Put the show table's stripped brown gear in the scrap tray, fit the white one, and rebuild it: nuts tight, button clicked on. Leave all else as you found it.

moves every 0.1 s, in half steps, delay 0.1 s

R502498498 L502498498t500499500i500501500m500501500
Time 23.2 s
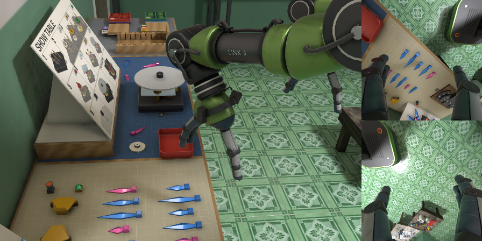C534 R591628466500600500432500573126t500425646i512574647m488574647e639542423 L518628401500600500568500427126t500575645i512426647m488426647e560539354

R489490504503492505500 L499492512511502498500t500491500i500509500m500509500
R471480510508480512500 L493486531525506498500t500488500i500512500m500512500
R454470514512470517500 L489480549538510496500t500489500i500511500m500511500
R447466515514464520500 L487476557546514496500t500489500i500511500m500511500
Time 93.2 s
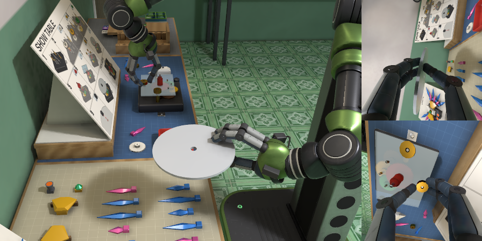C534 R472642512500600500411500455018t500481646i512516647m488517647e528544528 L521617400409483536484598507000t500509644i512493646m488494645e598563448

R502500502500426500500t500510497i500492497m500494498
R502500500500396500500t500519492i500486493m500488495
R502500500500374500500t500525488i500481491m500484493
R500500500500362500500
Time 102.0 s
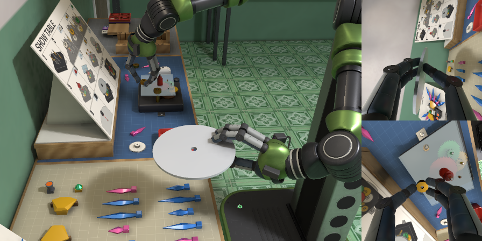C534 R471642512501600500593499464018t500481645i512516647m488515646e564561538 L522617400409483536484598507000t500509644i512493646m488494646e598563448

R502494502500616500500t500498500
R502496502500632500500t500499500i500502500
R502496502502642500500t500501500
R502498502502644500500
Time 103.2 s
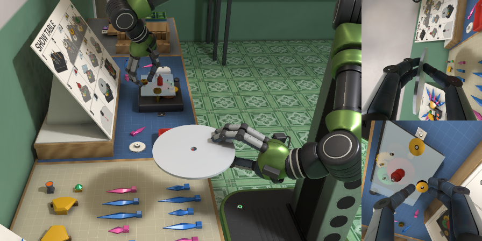C534 R472642512499600500423499436025t500478645i512521646m488520646e530545527 L521617400409483536484598507000t500509644i512493646m488494646e598563448

Rt500499500i500496500m500496500
Ri500496500m500499500
Rt500508497i500495498m500495498
Rt500517493i500489495m500488495
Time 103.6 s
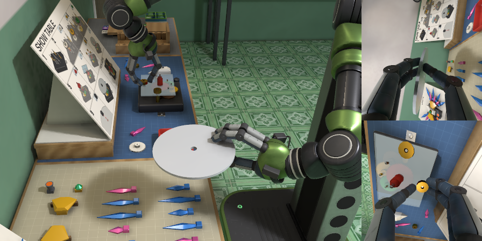C534 R472642512500600500409500458020t500480645i512517647m488516647e528543528 L521617400409483536484598507000t500509644i512493646m488494646e598563448

Rt500523490i500483493m500483493
Rt500521491m500483493
R502496502500490502500
R500496502500478500500m500483493
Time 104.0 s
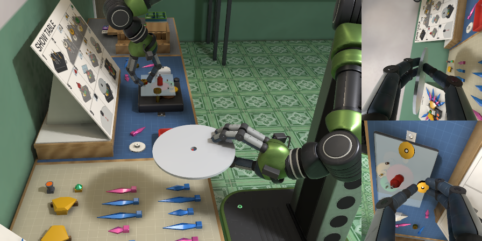C534 R472642512500600500409500458014t500484644i512515646m488515646e528543528 L521617400409483536484598507000t500509644i512493646m488494646e598563448

R500498502500452500500
R500498502500426500500
R500498500500396502500
R500498500500374500500
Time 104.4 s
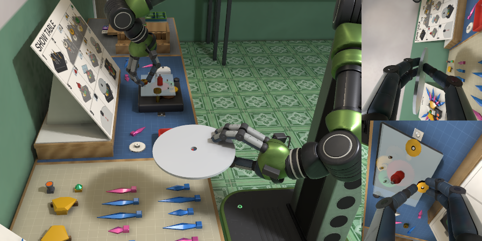C534 R472642512500600500421500438014t500484644i512515646m488515646e530545527 L521617400409483536484598507000t500509644i512493646m488494646e598563448

R500498500500362500500
R500498500502356500500
R500498500502354500500
R500498500502354502500
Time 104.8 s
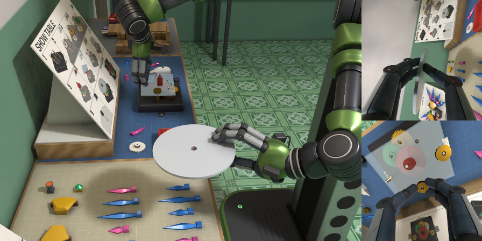C534 R472642512501600499484499401014t500483644i512514646m488515646e541552528 L522617400409483537484598507000t500509644i512493646m488494646e598563448

R500498500500354502500
R500498500500356502500
R500498500502368502500
R500496500501386504500
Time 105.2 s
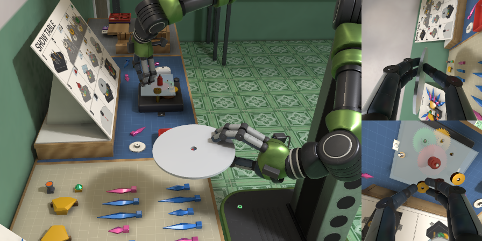C534 R471642512502600499562498422014t500483644i512514646m488515646e556559533 L521617400409483537484598507000t500509644i512493646m488494646e598563448

R500496500499416504500
R500496500499446504500t500515494i500489496m500487495
R500496500500480502500t500505499i500496499m500496499
R502494500500508502500t500499500i500501500m500501500
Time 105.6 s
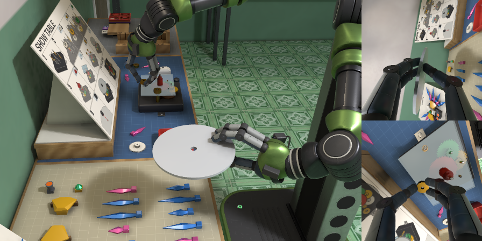C534 R471642512501600500594499465014t500483644i512515646m488515646e564562538 L521617400409483536484598507000t500509644i512493646m488494646e598563448

R502494502500542500500t500498500i500501500m500502500
R502494502500574500500t500497499i500502499m500503499
R502496500500604500500i500502499
R502496500500626500500t500498500
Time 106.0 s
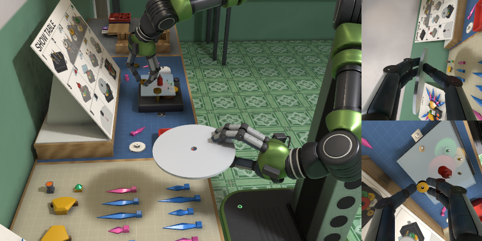C534 R471641512501600500590499456019t500481644i512517646m488518647e562561537 L521617400409483536484598507000t500509644i512493646m488494646e598563448

R502498502502638500500t500500501i500502500m500502500
R503496503502644500500t500499501i500503501m500502501
R503496503502644498500t500499501m500502501
R505496503502644498500t500498501
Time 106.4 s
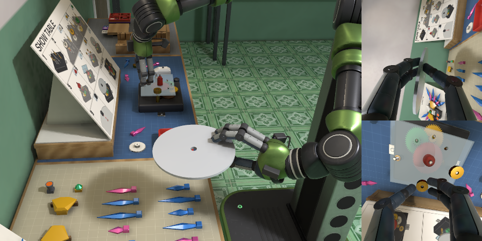C534 R471641512500600499530499404023t500479645i512520646m488520646e551557531 L521617400409483536484598507000t500509644i512493646m488494646e598563448

R505498503502644498500m500501500
R505500503500644498500i500501500
R505500503501632496500t500499500
R505500503499614496500t500504500i500496500m500496500
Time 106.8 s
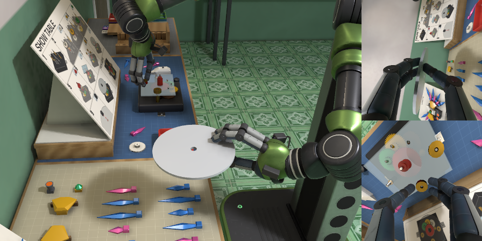C534 R472641512499600499459499409026t500478645i512521647m488521647e536549527 L521617400409483536484598507000t500509644i512493646m488494646e598563448

R506500501499584496500t500505500i500495500
R504498501498554498500t500505500m500495500
R502498500500520500500t500505500i500495500m500495500
R502498502500492500500t500501500i500495500m500495500
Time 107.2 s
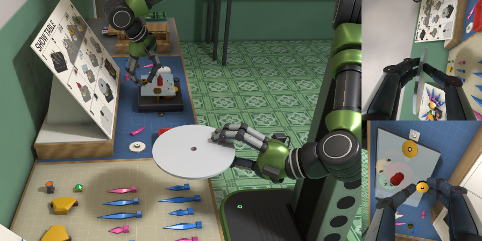C534 R472642512500600500412500452019t500481646i512518647m488518646e529544528 L521617400409483536484598507000t500509644i512493646m488494646e598563448

R502498500500456500500t500501500i500499500m500499500
R502500500500426500500t500510496i500494497m500494497
R502500500500396500500t500519492i500487495m500488495
R500500502500374500500t500525488i500482492m500484493
